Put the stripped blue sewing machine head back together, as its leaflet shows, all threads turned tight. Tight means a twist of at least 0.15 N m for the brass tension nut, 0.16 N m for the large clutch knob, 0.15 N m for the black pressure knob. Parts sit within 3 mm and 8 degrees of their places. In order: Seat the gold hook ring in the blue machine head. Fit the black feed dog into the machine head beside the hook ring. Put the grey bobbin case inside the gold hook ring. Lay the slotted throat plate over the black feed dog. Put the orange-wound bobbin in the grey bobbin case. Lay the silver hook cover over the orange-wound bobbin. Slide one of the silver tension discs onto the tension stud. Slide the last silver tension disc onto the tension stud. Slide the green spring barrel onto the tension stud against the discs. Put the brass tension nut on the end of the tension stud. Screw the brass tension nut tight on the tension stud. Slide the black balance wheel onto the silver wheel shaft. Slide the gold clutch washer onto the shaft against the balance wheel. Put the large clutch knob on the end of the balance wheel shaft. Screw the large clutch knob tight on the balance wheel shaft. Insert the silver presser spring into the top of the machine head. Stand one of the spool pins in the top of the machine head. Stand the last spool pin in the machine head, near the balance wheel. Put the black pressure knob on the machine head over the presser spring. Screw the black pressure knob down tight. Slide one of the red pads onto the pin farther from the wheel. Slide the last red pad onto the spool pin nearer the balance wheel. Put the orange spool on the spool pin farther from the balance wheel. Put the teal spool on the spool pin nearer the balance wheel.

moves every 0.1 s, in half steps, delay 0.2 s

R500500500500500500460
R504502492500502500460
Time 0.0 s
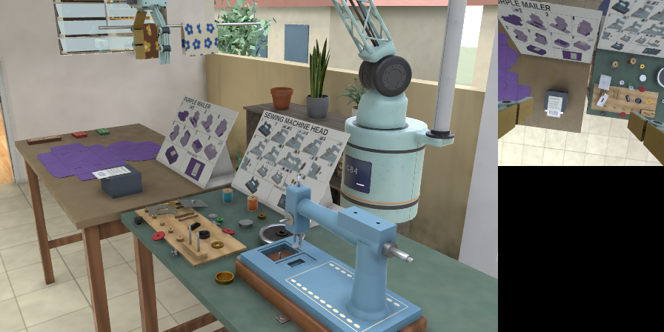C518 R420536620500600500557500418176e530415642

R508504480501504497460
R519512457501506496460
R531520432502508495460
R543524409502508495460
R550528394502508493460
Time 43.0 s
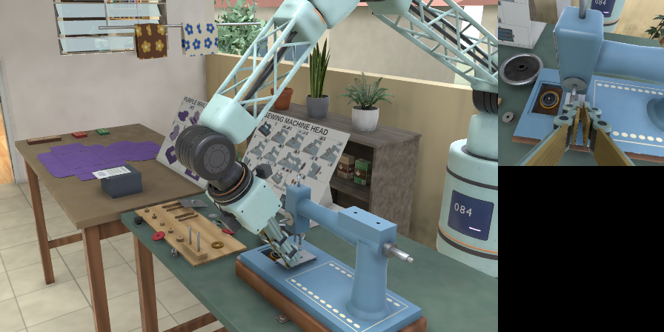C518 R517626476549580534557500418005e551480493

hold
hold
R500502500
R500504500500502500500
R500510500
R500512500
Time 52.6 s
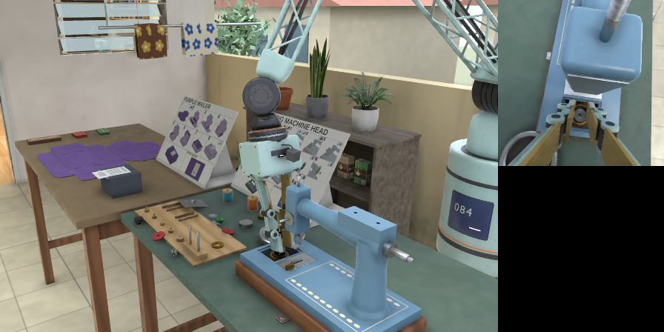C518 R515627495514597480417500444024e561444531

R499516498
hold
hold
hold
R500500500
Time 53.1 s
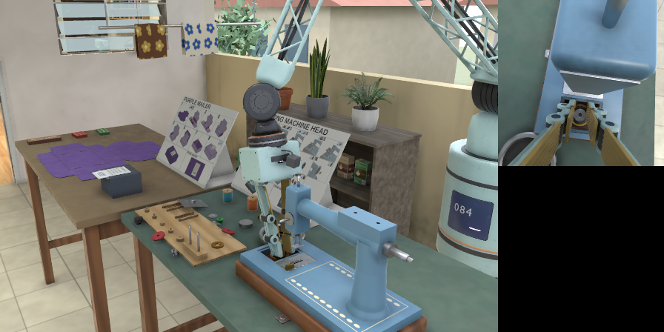C518 R514630495514597481417500444024e559446530

R500500500500500500510
R500500500500500500508
hold
hold
R500498500
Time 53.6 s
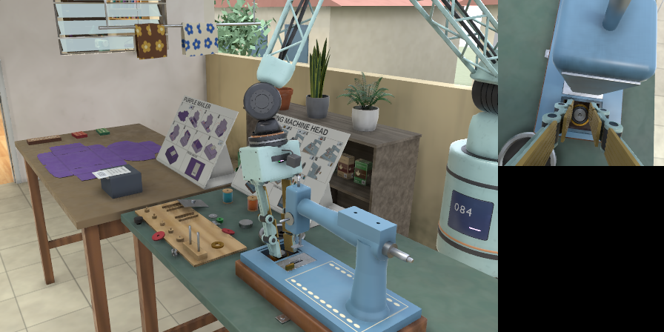C518 R514630495513597481417500444033e560446530

R500488500
R499472503
R494448513498500501500
R485432529497502503500
R468434560497502503500
R454448586497502503500
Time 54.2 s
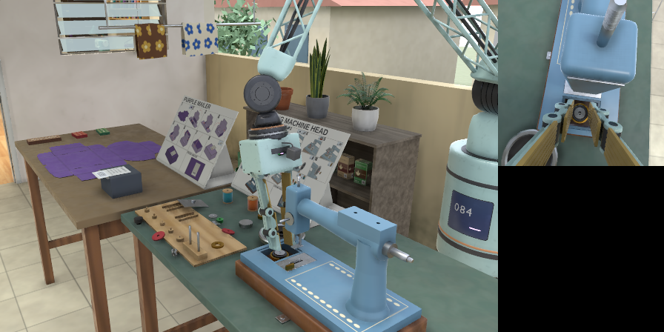C518 R514624496513597481417500444032e563442532

R444466602497502503500
R444478606497502503500
R442488607499502504500
R438496608499502504500
R441498610499504504500
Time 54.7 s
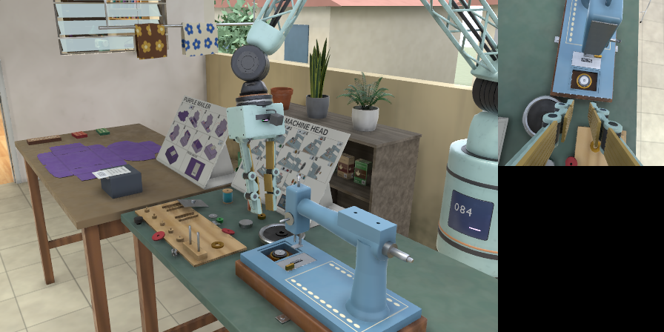C518 R502611517508597477416494446032e565435550

R440504608499504504500
R440508608500502506500
R440512608500502506500
R438516608500504506500
R439520606500504506500
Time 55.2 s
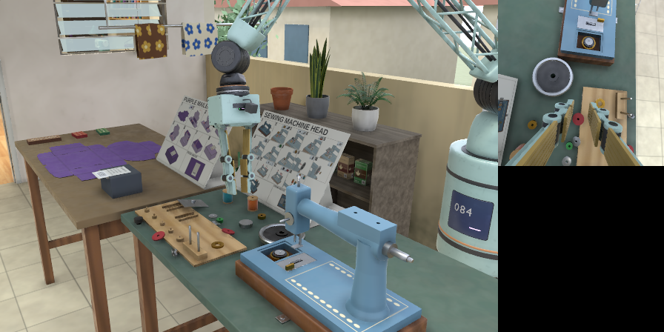C518 R486611546505596474415490448032e559439568

R439522604500502506500
R439528604500502506500
R438534602498504507500
R439540598499504509500
R442548590499504509500
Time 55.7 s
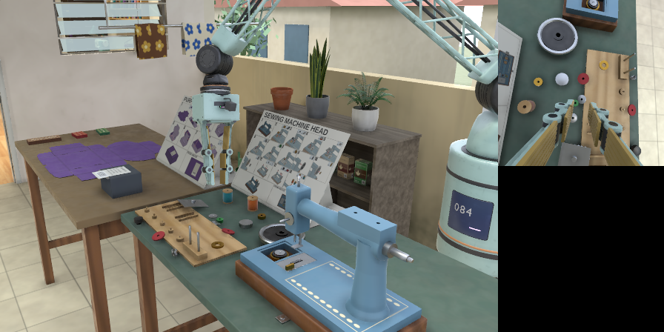C518 R472615571501596472415486449032e551450587

R445554578501504508500
R455556560500504506500
R466552537500504506500
R480542515
R489528504502502506500
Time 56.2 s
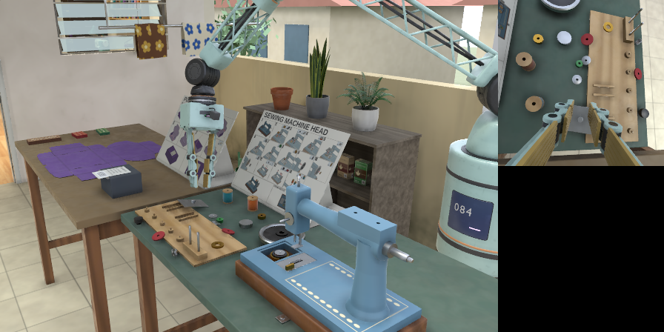C518 R456628596497595469414482452032e542467602

R495514498
hold
hold
hold
R497508497501500502492
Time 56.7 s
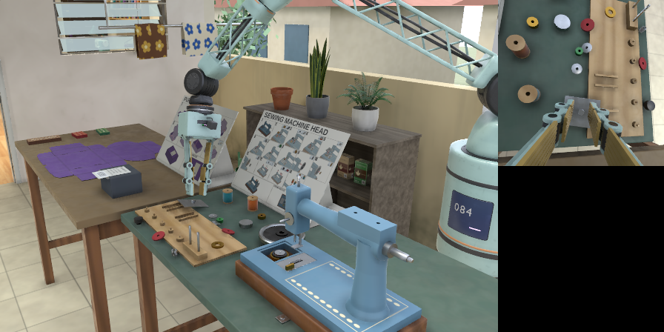C518 R453635598494595469414480453032e539471604

R494516496
R494522496
R495524498
R495522498
R497516497
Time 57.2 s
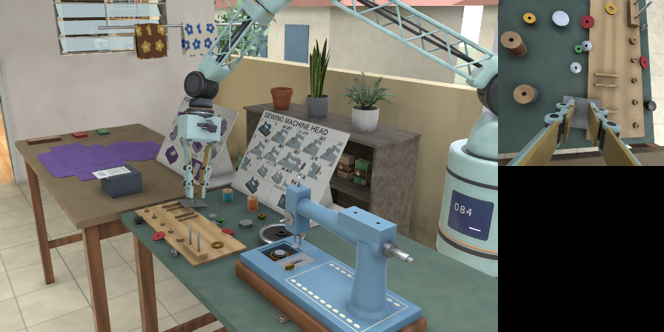C518 R452637598494595469414479453024e538473603

R499506498501502502500
hold
hold
hold
R498500501500500500483
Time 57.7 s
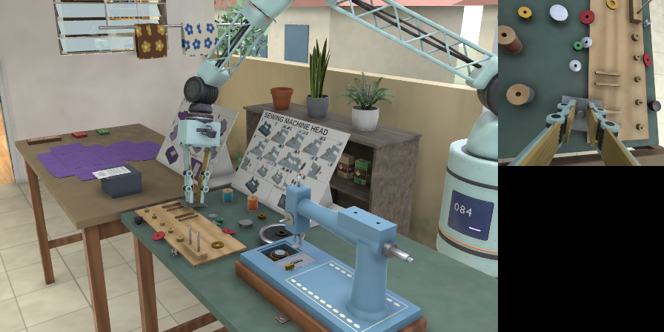C518 R451641597493595470414479454024e537475603

hold
hold
hold
hold
hold
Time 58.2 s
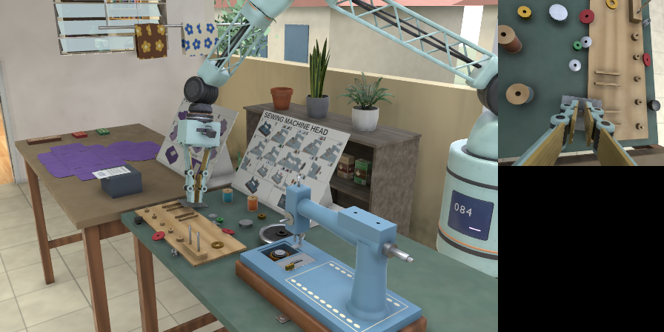C518 R451641597493595470414479454013e537475603

R500494500
R500482500
R503458497
R506432494502498499500
R518418473501498497500
R533420444502496493500
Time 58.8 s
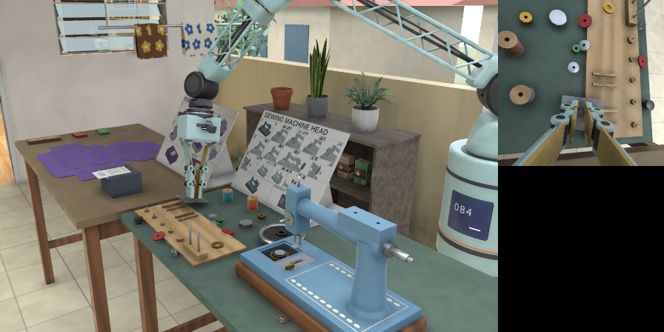C518 R451635597492595470414478454013e538472603

R547432422504496492500
R557444408503496490500
R561456402501496491500
R563466400501496491500
R562470398501496491500
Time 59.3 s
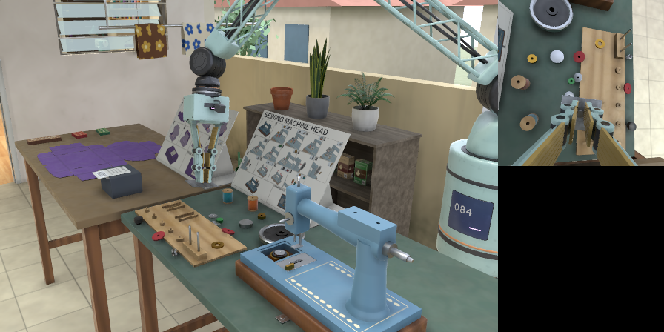C518 R461618582495596472414482452013e548454591

R561474396501496491500
R563480395501496491500
R565484395
R564488397500496494500
R564492397499496492500
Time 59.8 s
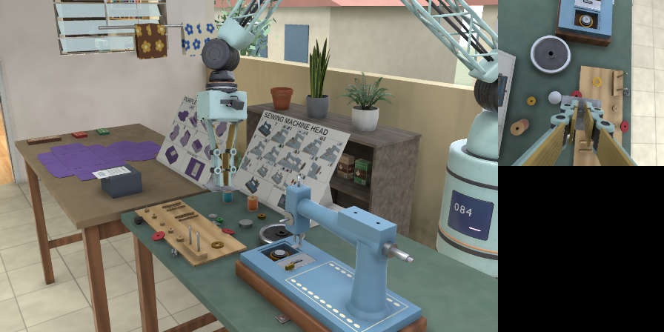C518 R477610556501597475415487449013e557442574

R563496395501496491500
R565498395501498491500
R565504395500498494500
R563508395500496494500
R562516398500496494500
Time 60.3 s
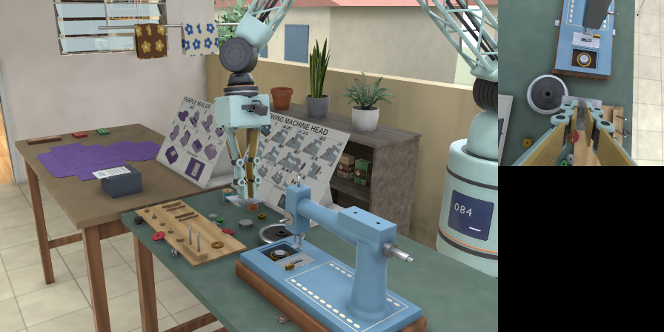C518 R495609526506597478415493447013e564435556

R561524401499496492500
R556536411499498492500
R545546427500498494500
R530550453501498496500
R515550476499498496500
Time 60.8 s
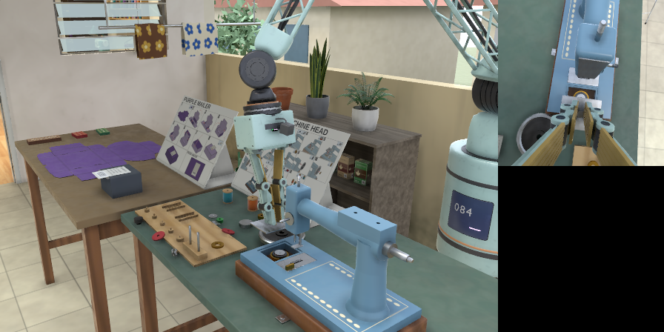C518 R511615500511597480417499445013e567436538

R506540492
R502530499
R501516502
R500506500
hold
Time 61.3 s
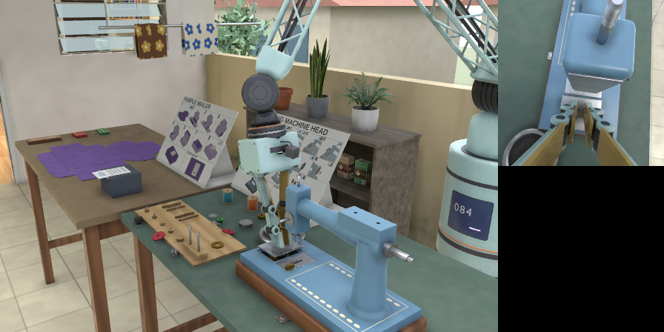C518 R514626496514597480418500443013e562443532

hold
hold
R500502500
R500506500503500501500
R500512500
R499514498
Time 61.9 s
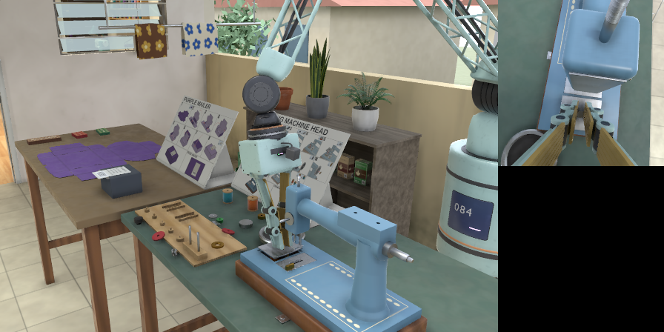C518 R514626496514597480417500444013e561443532

hold
R500502500
hold
hold
R500500500500502500523
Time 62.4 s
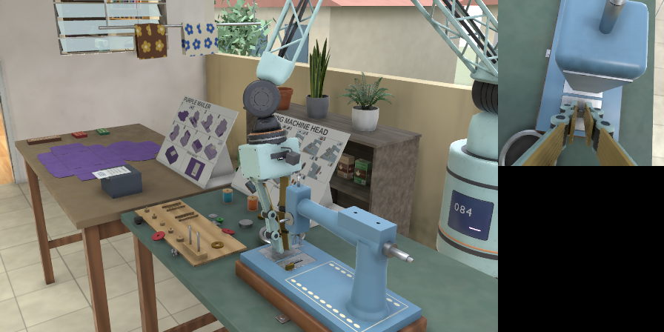C518 R514629495513597481417500444013e560445530

hold
R500500500500500500500
hold
hold
hold
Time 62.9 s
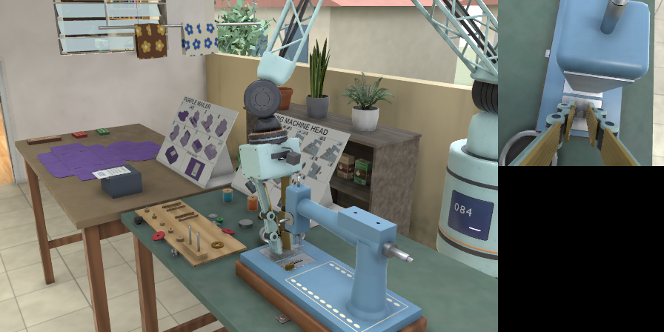C518 R514629495513597481417500444024e560445530

R500498500
R500488500
R498474501500498500500
R499452503502492499500
R496438508506482500500
R486434526511464501500
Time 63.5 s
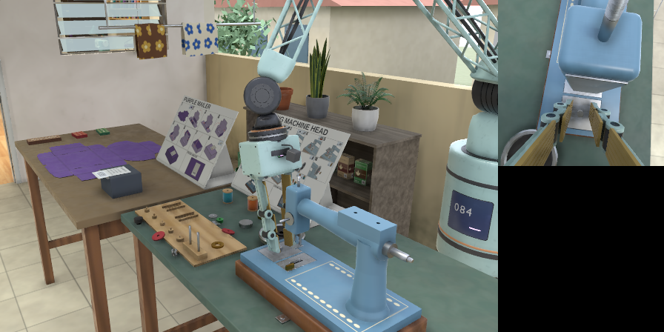C518 R514626495513597481417500444036e562443531

R473444545515450499500
R461460564518442496500
R456474575519440493500
R449488583518440492500
R448496588518440490500
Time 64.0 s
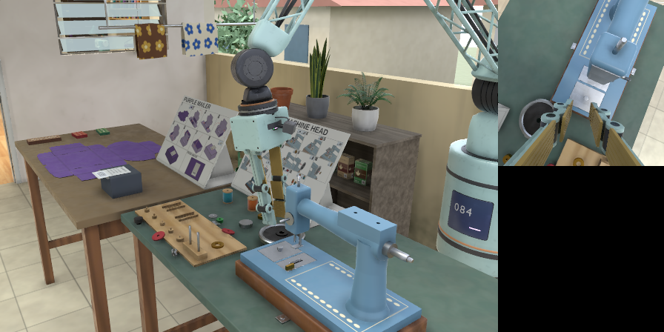C518 R509611504517598495441506419036e567437533

R445504593519440487500
R444510594518440485500
R444516596518440483500
R443520598517442481500
R442526596518442479500
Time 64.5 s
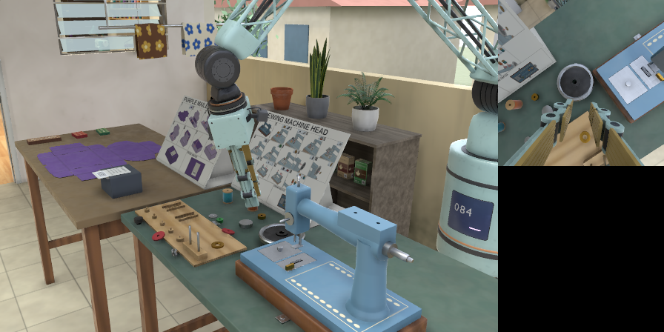C518 R495610527523596517493520402036e557447535

R442532596517442477500
R445536593516444473500
R445540593515446471500
R448548588515446469500
R452554582515446469500
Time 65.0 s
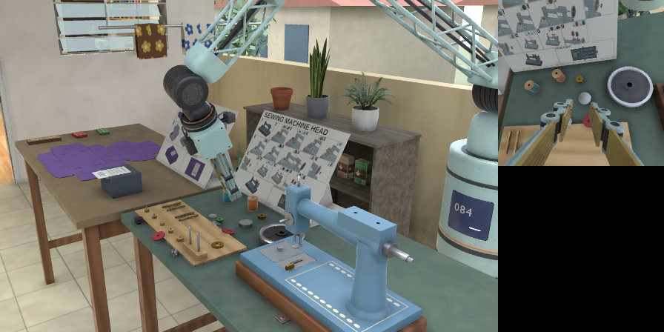C518 R482615549528588538541525412036e543464538

R457560572514450468500
R464560561512454468500
R475556543512462475500
R486548528510472480500
R492540513508480487500
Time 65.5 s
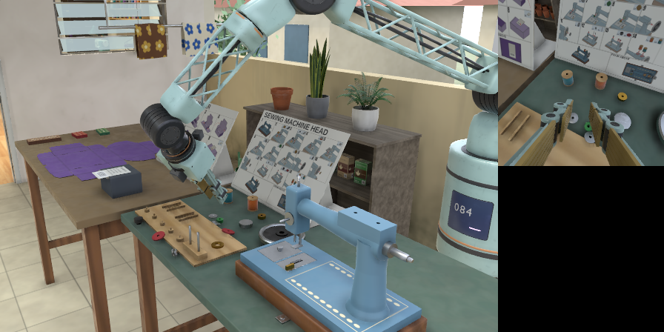C518 R469630572531574559583509445036e529489539

R496530508506486492500
R499514503503490497500
hold
hold
hold
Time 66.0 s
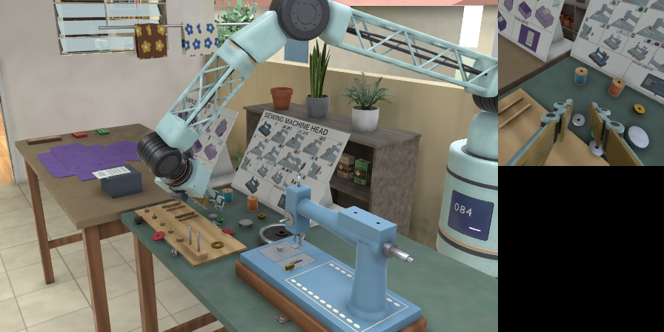C518 R467638576531567567591500459036e525501537

R499512498
R499524498
R497528499
R498522501
R500512500
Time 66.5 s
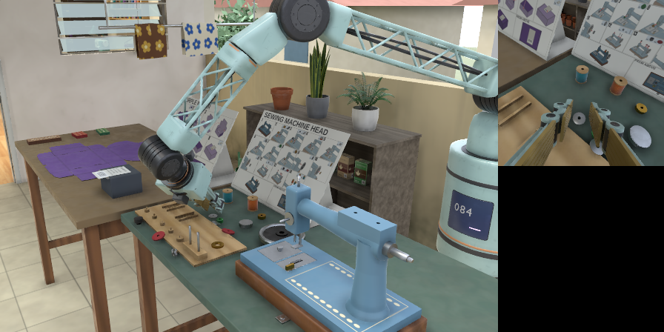C518 R466641576530567568592500460036e525502536

hold
hold
R500502500500500500490
R500502500500500500490
R500502500498500501490
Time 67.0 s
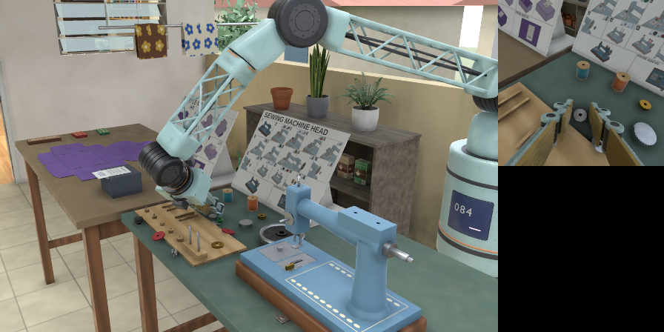C518 R466644576529567568592500460036e524505536

R500502500498500501494
hold
R500502500500500500493
hold
hold
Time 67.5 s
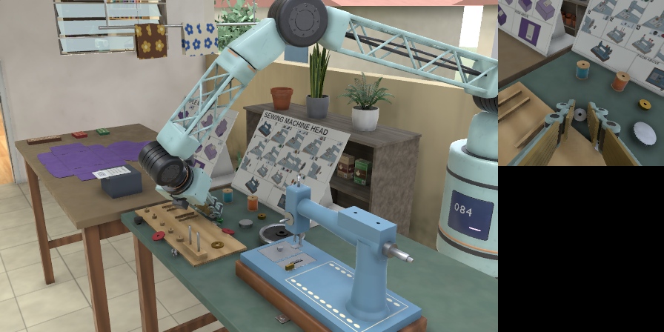C518 R466644576529567568592500460027e524504536

R501498502
R501492502
R501488502
R500486500
R500488500
